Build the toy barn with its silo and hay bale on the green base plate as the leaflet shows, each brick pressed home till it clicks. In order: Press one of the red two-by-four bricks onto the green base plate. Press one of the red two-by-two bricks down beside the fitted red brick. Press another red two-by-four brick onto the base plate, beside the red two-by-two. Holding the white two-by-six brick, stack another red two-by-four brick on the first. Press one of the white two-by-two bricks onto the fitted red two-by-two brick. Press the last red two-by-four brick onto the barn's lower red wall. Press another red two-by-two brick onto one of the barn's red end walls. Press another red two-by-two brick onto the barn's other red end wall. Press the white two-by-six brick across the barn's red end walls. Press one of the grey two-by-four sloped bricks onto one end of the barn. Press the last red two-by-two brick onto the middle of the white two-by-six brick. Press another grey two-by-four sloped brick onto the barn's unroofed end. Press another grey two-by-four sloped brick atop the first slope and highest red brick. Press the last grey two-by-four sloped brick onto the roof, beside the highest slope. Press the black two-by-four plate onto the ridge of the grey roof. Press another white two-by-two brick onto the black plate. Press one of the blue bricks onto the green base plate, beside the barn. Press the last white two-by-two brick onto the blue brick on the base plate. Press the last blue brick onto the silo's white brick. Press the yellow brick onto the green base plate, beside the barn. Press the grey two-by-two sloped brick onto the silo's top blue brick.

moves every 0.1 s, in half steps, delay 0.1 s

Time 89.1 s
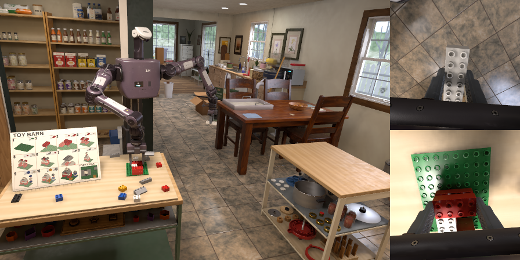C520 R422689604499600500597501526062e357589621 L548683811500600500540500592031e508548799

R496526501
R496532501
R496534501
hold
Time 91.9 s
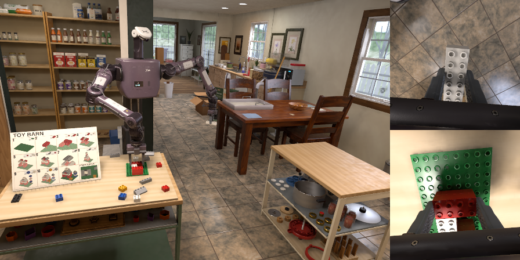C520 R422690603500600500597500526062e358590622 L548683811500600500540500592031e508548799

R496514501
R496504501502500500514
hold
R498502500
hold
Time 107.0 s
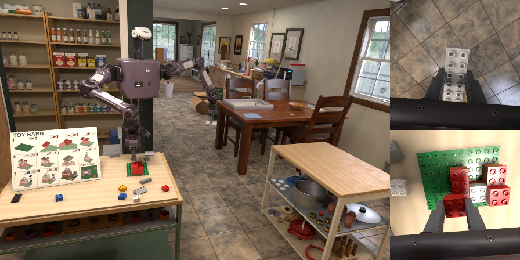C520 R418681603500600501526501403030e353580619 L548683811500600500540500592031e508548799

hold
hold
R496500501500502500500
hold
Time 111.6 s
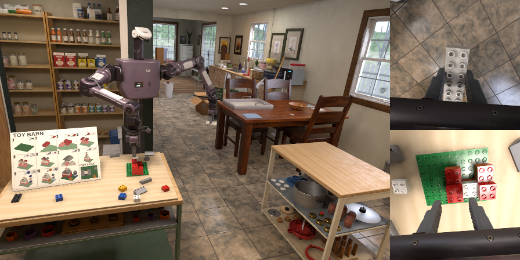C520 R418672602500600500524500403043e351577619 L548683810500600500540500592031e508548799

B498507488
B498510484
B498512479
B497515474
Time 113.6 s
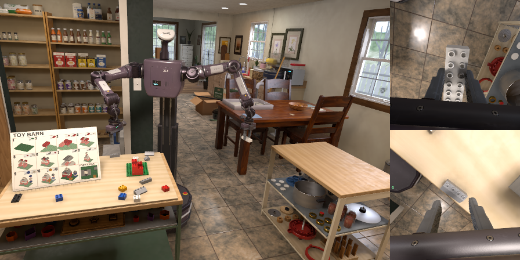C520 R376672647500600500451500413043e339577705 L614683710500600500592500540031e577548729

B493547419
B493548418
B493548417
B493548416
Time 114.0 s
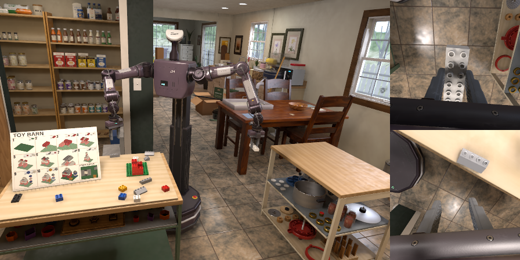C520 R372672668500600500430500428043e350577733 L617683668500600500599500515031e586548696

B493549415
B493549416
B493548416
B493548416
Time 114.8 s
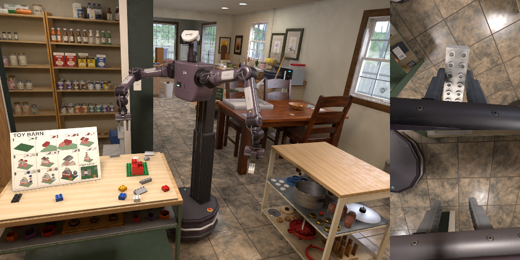C520 R378672710500600500404500473043e392577778 L591683587500600500593500464031e578548627

B493545422
B493544425
B493542427
B493541429
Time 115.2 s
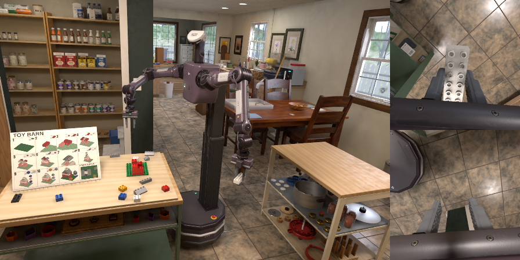C520 R388672727500600500400500496043e418577789 L566683558500600500582500443031e562548599

B494539432
B494538435
B494536437
B494534441
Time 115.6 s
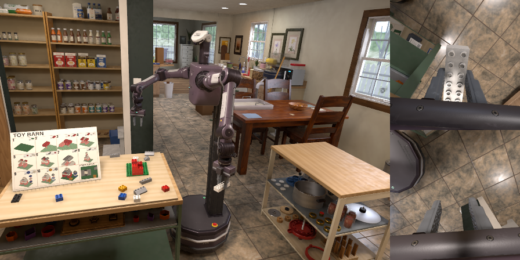C520 R399672740500600500401500517043e442577794 L539683537500600500568500427031e544548579

B495532445
B495530449
B495527452
B495525456
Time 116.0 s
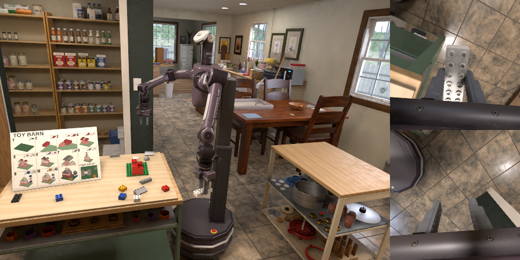C520 R410672748500600500405500532043e461577795 L515683525500600500556500417031e527548565

B496522461
B496520465
B496517470
B497515474
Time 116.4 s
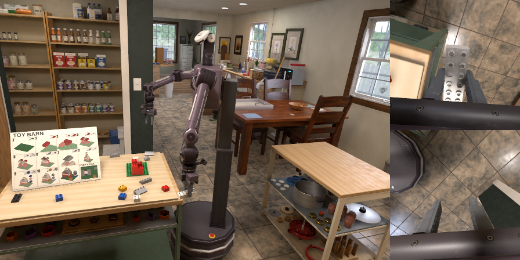C520 R419672752500600500410500543043e474577793 L498683519500600500546500411031e514548558

B498512479
B498510483
B498507488
B499504493
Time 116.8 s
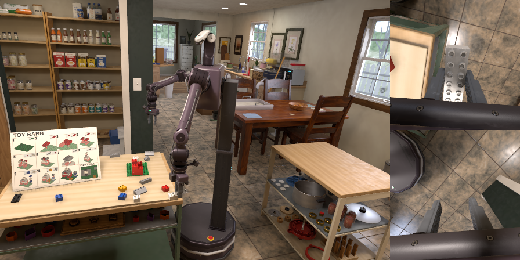C520 R423673754500600500412500548043e480577792 L489683517500600500541500409031e507548555

hold
hold
hold
hold
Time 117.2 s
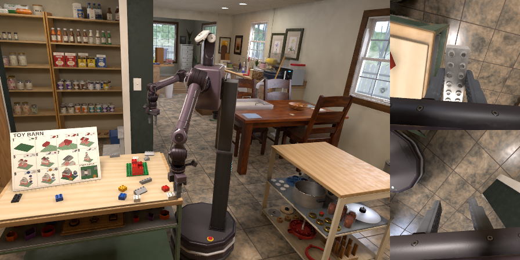C520 R423673754500600500412500548043e481577792 L488683517500600500541500409031e507548555

hold
L487496520500512500500
L471494543500526500500
L454490566500540500500
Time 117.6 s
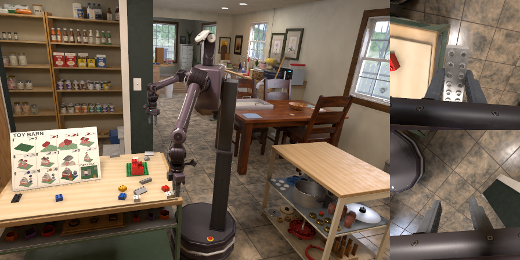C520 R423672754500600500412500548043e481577792 L485683521500600500532500405031e507546555

L441488583500550500500
L434488592500556500500
L434488592500558500500
L434488594500558500500
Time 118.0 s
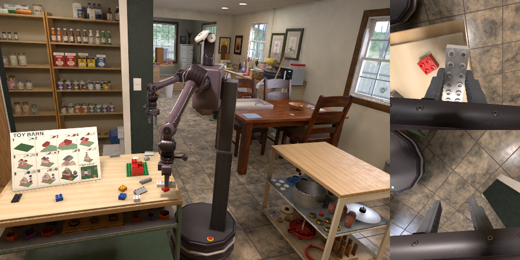C520 R423673754500600500412500548043e481577792 L470680541500600500490500400031e505544556

L434488594500558500500
L432488594500558500500
L432488594500556500500
L432488594500556500500
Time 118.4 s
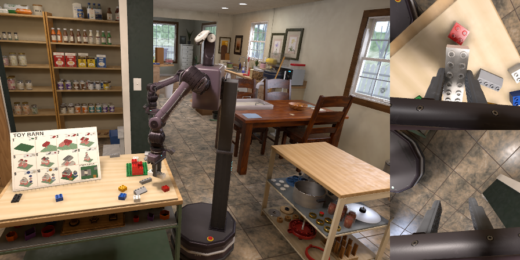C520 R423672754500600500412500548043e481577792 L455678561500600500448500415031e501549555

L432488592500558500500
L434488592500558500500
L434488594500558502500
L436492592500556502500
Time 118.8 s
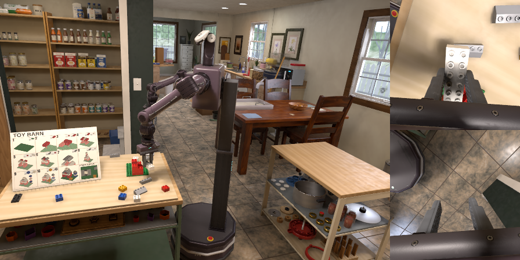C520 R423672754500600500412500548043e481577792 L439676582500600500416500446031e493563554

L441496583500550500500
L457506560498536500500
L476514536498522500500
L491510518500510500500
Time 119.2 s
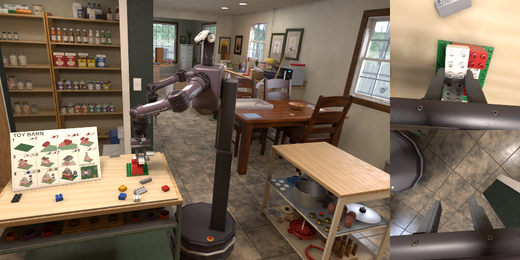C520 R423673754500600500412500548043e481577792 L429677596500600500404500473031e485578557

hold
L504498501500500502500
hold
hold
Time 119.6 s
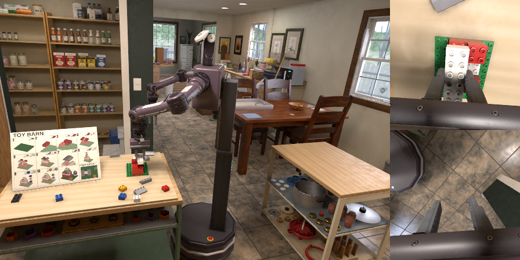C520 R423672754500600500412500548043e481577792 L429677596500600500403499474031e485579558

L502512500
L502522500
L502522500
L498514500500500500500
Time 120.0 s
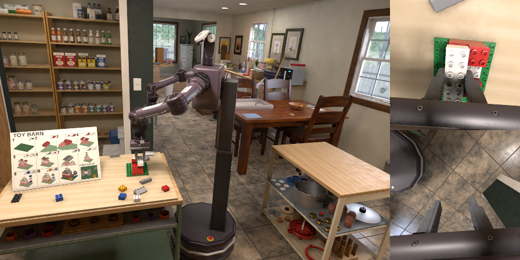C520 R423673754500600500412500548043e481577792 L428681596500600500403500474031e484581558

L500508502
L502506500
L502504500
L502502502
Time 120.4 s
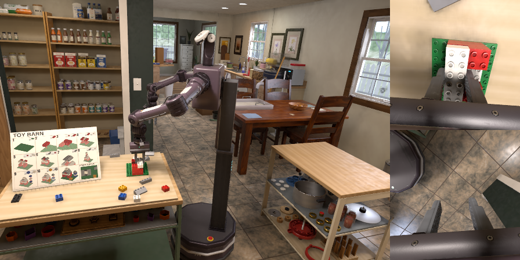C520 R423672754500600500412500548043e481577792 L428683596500600500403500474031e484582559

L502504502
L502506502
L502508502
L502516502
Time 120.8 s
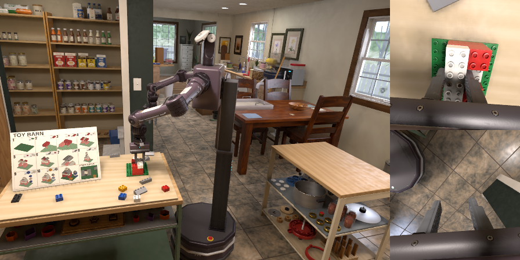C520 R423672754500600500412500548043e481577792 L428684596500600500403500474031e484582559

L502522502
L502526502
L502524502
hold
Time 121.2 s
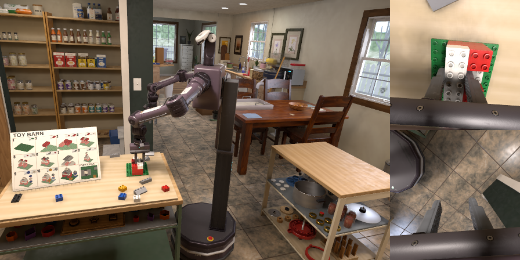C520 R423672754500600500412500548043e480577792 L428685596500600500403500474031e483583559

hold
L504512499
L504502499500500500514
L504500501
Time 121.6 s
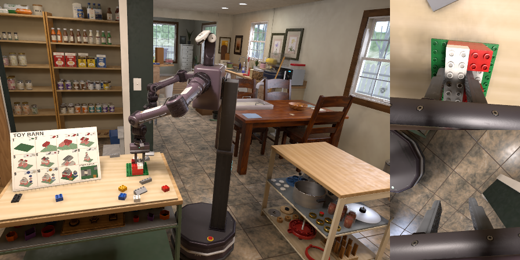C520 R423673754500600500412500548043e481577792 L428685596500600500403500474031e484583559

hold
L504500501
hold
hold
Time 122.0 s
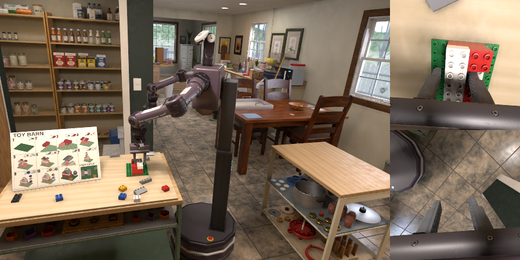C520 R423672754500600500412500548043e481577792 L428685596500600500403500474045e484583559

L502494502
L502472500
L504452489500496500500
L514460449500486500500
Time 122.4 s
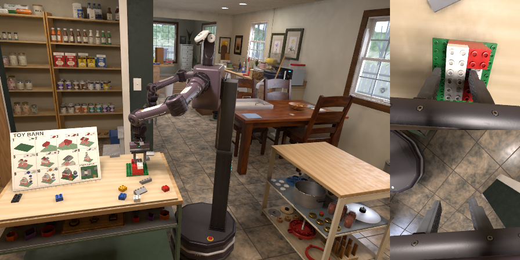C520 R423672754500600500412500548043e481577792 L428680595500600500404500473045e485579558

L522480411500474500537
L526502388500468500500
L525516382502468500500
L526522384502468500500
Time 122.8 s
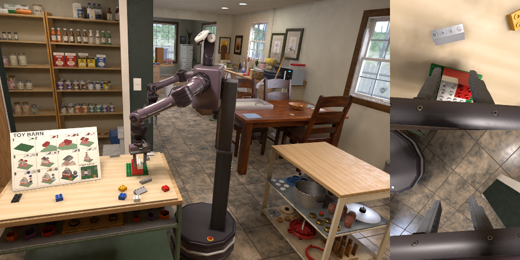C520 R423672754500600500412500548043e481577792 L433679572500600500412500453054e492567554

L526522386500468500500
L524522389498468500500
L524524399498470500500
L520528426498478502500
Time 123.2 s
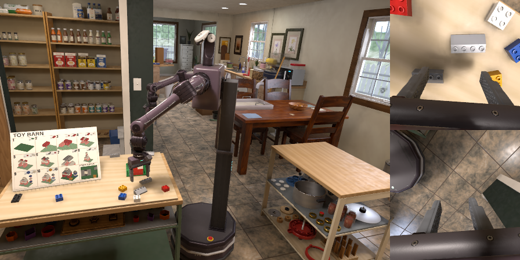C520 R423672754500600500412500548043e481577792 L438685547501600500426501433082e493564554

L511526458500488502500
L507516483
L504504497
L502498502498500500500
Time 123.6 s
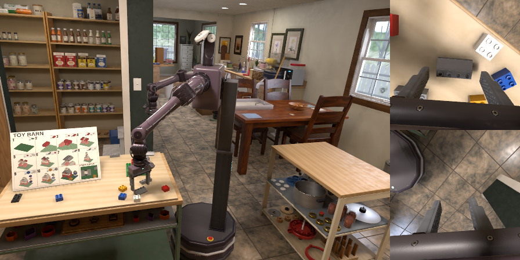C520 R423672754500600500412500548043e481577792 L439689541500600501430500429082e492567554

hold
L502500502
L502512502
L505526503
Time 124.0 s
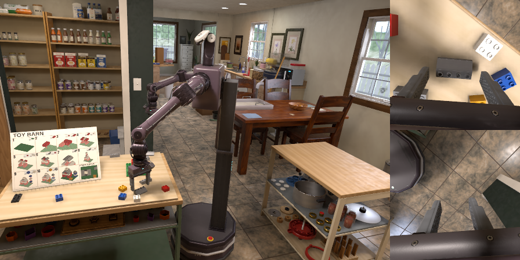C520 R423672754500600500412500548043e481577792 L439690541500600500430500429082e492568554

L505530503
L504522501500500500460
L504510501500500500460
L504502501500500500460
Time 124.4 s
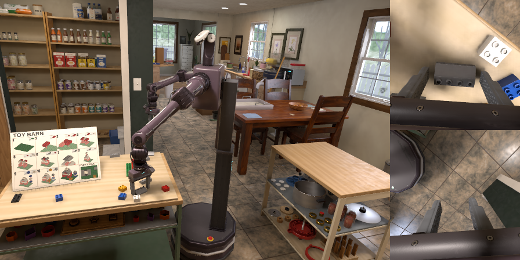C520 R423672754500600500412500548043e481577792 L440696541500600500430500429082e491572555

hold
hold
L502498502498500500460
L502494502498500500490
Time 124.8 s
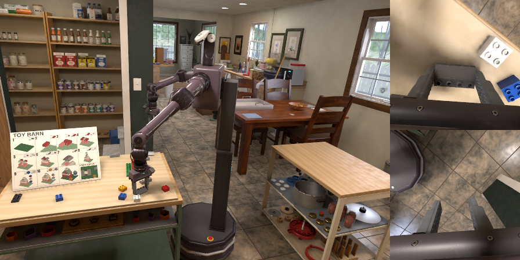C520 R423672754500600500412500548043e481577792 L440696541500600500430500429063e491572555

L500476502500500500490
L499454508500502500490
L492442538500512502500
L483442572500522502500
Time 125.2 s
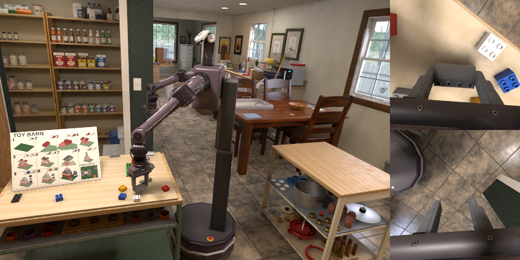C520 R423672754500600500412500548043e481577792 L439688545500600500427500432063e493565554

L476452591500530500500
L474462600500534498500
L473468604500534498500
L474472602500534500500
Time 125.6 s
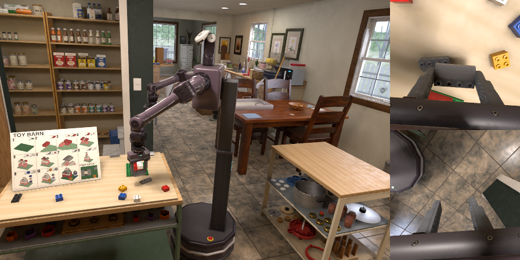C520 R423673754500600500412500548043e481577792 L432679566500600500413500452063e492565554

L474476600500532500500
L477480593500530500500
L485494569500522500500
L491508542500512500500e479530509
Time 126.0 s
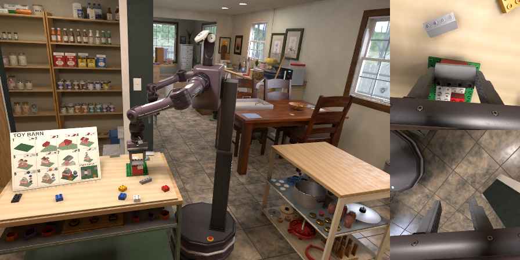C520 R423672754500600500412500548043e481577792 L427675585500600499404500472063e487575556

L495508521502506500500
hold
hold
hold
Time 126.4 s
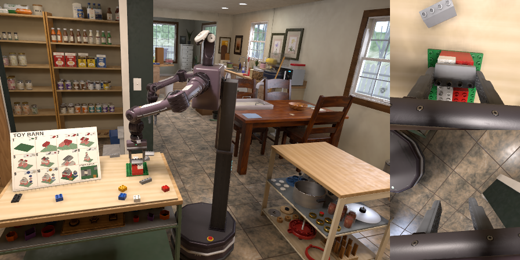C520 R423672754500600500412500548043e481577792 L426677588500600500403500475063e486576557

hold
hold
L502502500
L502506500
L502508500
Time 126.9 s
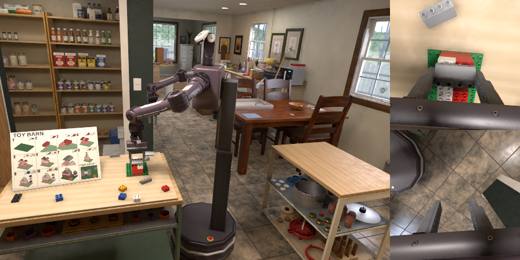C520 R423672754500600500412500548043e481577792 L426677588500600500403501475063e486576557

L502506500
L502502502
L502502502
L504504501
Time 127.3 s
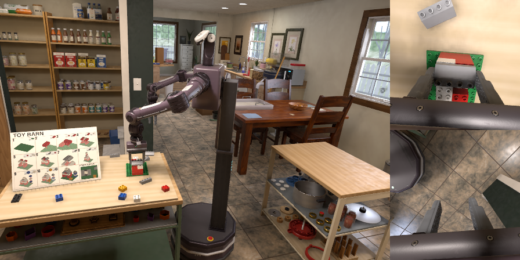C520 R423672754500600500412500548043e481577792 L426679587500600500403500474063e485577557

L504504501
L504510501
L504516501
L504524501
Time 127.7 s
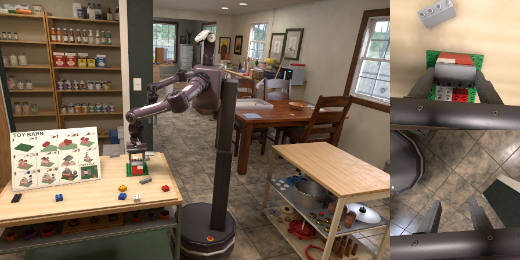C520 R423672754500600500412500548043e481577792 L426679587501600500403501474063e485578557

L504530501
L504532501
hold
hold
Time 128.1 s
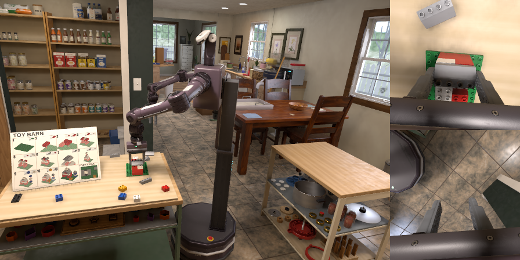C520 R424673755500600500412500548043e480577792 L426679587500600500403500474063e485578557

L504530501500502500500
hold
hold
L504510501
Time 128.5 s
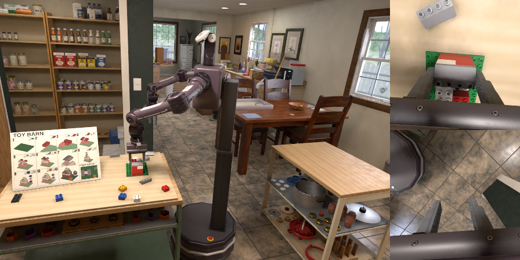C520 R423673754500600500412500548043e480577792 L426680587500600500403500475063e485579558

L504502501500500500514
L504500501
hold
L504500501
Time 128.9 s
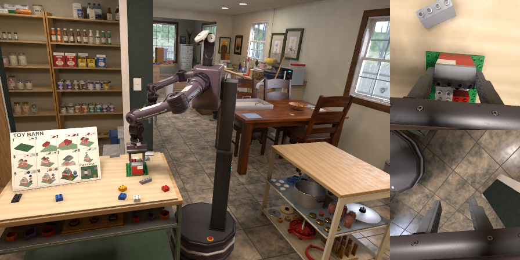C520 R423673754500600500412500548043e481577792 L426680587500600500403500475075e485578557

hold
hold
L502494502
L502472502
L508450499500498500474
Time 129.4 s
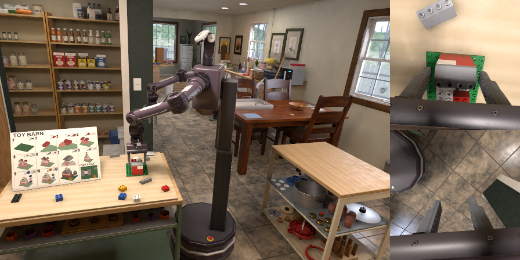C520 R423672754500600500412500548043e481577792 L426679587500600500403500475077e486577557

L529436481500494500500
L552436459500488502500
L573470441500482500500
L586508431500480500500
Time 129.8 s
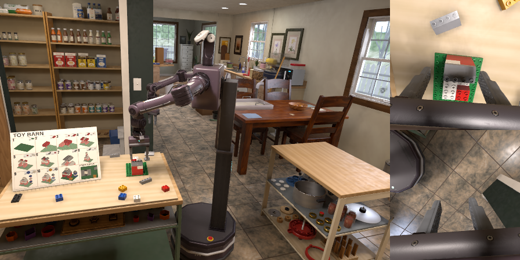C520 R423672754500600500412500548043e481577792 L434667581499600500405499468076e495559554

L588528429500478500500
L588534429502478500500
L588536431502478500500
L588538431500478500500e517474505
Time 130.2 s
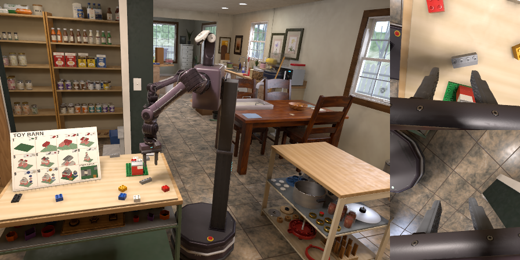C520 R423672754500600500412500548043e481577792 L453674565500600500412500452051e502546555

L583544436498480500500e510496500
L573550441498484502500
L547550464500490502500
L524544484500494500500
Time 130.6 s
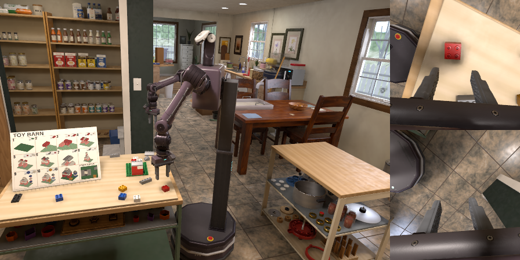C520 R423672754500600500412500548043e481577792 L470684551500600500420500441051e502547555

L508524497
L504506499
hold
hold
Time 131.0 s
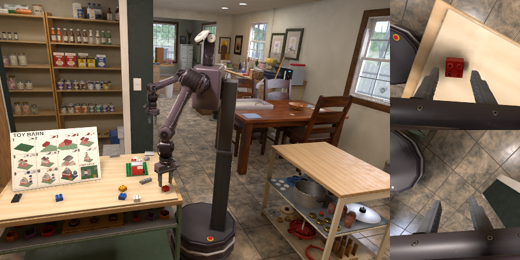C520 R423673754500600500412500548043e481577792 L471689550500600500421500439051e501549555

L504514501
L504530501
L502532502
L500524500500500500460
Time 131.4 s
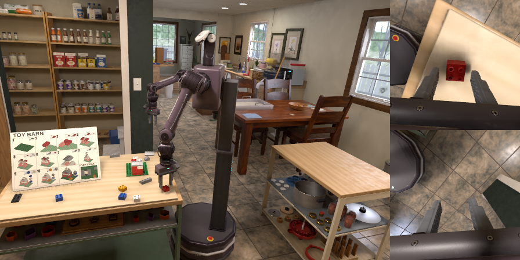C520 R423672754500600500412500548043e481577792 L472693550500600500421500439051e499554554

L502512502500500500460
L505500503500500500460
hold
L502498502500500500460
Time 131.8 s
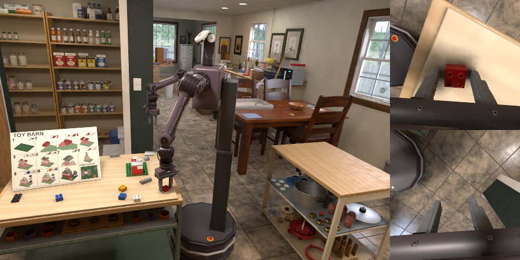C520 R423672754500600500412500548043e481577792 L472696550500600500421500439035e499555554

L500500500500500500469
L500496500
L500474502
L495450509
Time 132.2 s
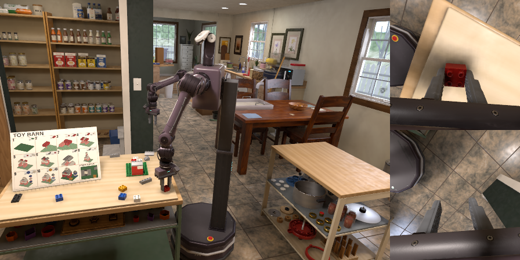C520 R423672754500600500412500548043e481577792 L471695550500600500421500439031e499553554

L473438535500508500500
L449438561500514500500
L433448576498518500500
L425458583500520500500
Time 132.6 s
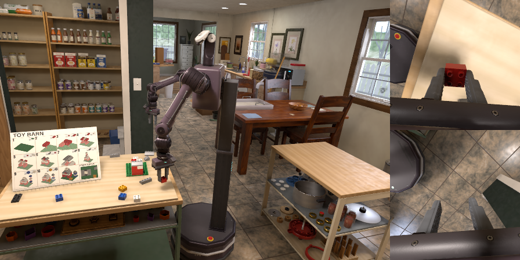C520 R423672754500600500412500548043e481577792 L463682559500600500416500445031e502548555

L425462583500520500500
L425462583500520500500
L427462585500520500500
L427464585500520500500
